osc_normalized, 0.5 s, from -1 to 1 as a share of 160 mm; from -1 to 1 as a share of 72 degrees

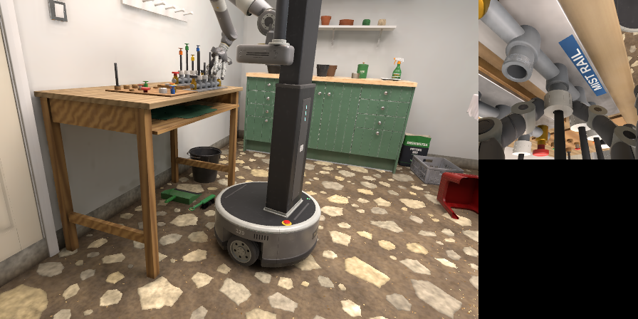R 512 -121 928, 16 48 -86, -91 41 5, 31, tips 0 -28 175, 30 103 173, 0 26 178, -30 101 174. Base. Camera -606 1357 999, 48 -81 -32, -85 -52 5

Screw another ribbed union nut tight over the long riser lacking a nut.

[-0.011, 0.010, 0.005, -0.004, -0.001, -0.494, 0.79, 0.000, 0.000, 0.000, 0.000, -0.023, 0.008, 0.000, 0.006, 0.006, 0.000, -0.033, 0.008, 0.000, 0.000, 0.000]
